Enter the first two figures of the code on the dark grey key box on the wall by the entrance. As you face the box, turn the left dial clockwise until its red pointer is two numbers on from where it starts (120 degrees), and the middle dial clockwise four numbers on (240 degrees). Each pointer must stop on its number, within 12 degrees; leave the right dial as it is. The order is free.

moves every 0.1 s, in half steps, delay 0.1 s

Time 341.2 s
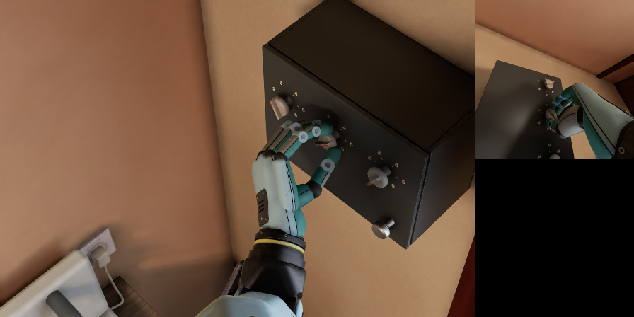C553 R514696400573501569447437557015t515531624i521563625m504560625r488558622l472559609e491634295

R508500502561500553500
R508498502537500531500
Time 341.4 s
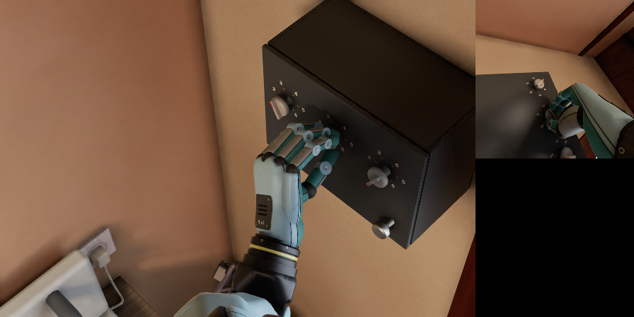C553 R514697400572501569460419543015t515531624i521563625m504560625r488558622l472559609e489637298

hold
hold
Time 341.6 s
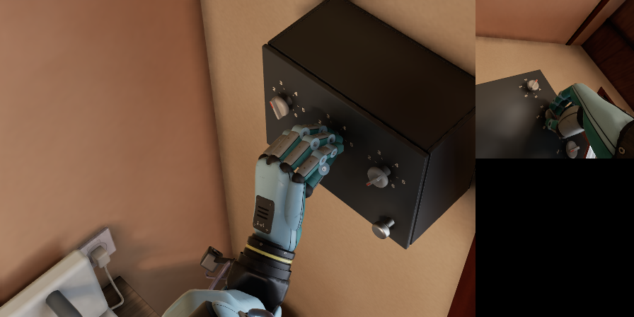C553 R514697399572500569470410531015t515531624i521563625m504560625r488558622l472559609e487642301

hold
hold
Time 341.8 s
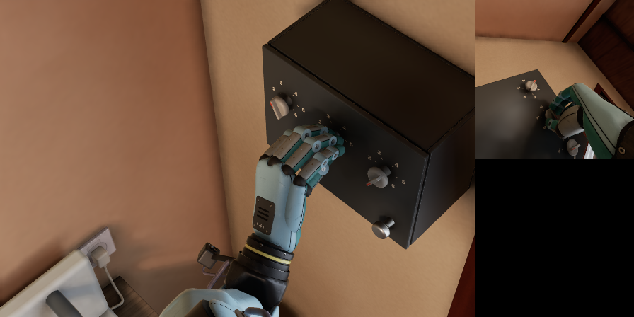C553 R514697399572499569471409529015t515531624i521563625m504560625r488558622l472559609e487642301

R506498502t503511497i499494498m500498499
Rt500501500i500499500m500499500
R504498500500500502500t500499500i500501500m500501500r500501500l500501500
R502498498
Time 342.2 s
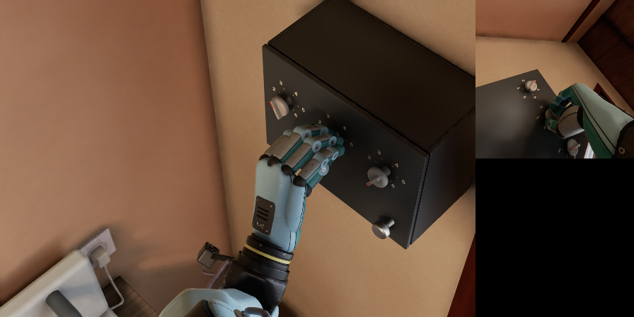C553 R514697399572499569471409529018t515530625i521564625m504561625r488558622l472559609e487642301

R496498492t501500500i500501500m500502500r500502500l500502500
R488498486t500499500i500501500r500502500l500502500
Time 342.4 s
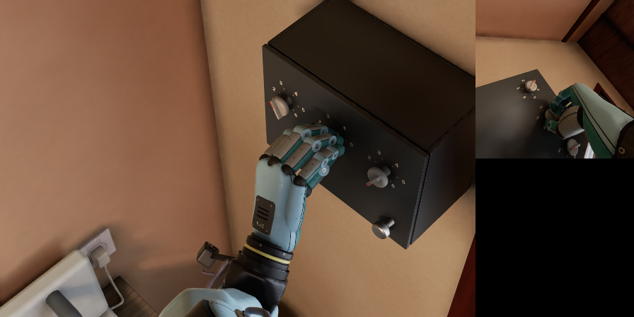C553 R514697399572500569472409529019t515529624i521565625m504561625r488558622l472560609e487642301

R478498476498500498500t500496500i500504500m500505500r500505500l500505500
R469498467496500496500t500492500i500508500m500509500r500510500l500509500
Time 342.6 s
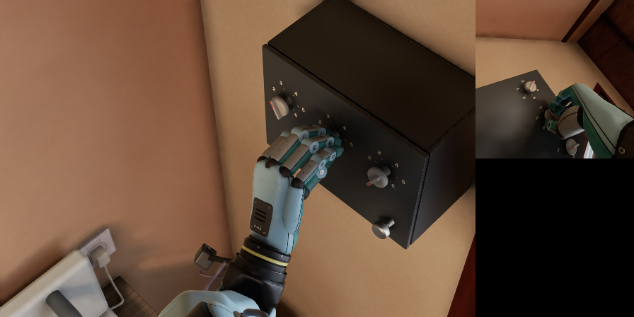C553 R512697398572500569472409529022t515528624i521567625m504564625r488561622l472562609e486641300

R459496457492500492500t500490500i500510500m500512500r500510500l500511500
R453496451488500488500t500490500i500511500m500512500r500511500l500513500
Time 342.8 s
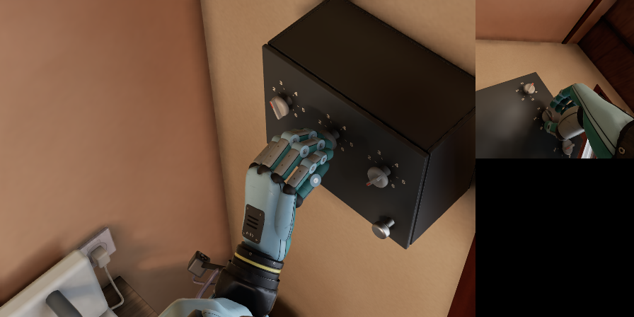C553 R510697396572500569470409531032t515523625i521571625m504569625r488567622l472568609e486641299

R451496447486502486500t500490500i500511500m500511500r500512500l500515500
R453498449484502486500t500489500i500511500m500511500r500513500l501515500
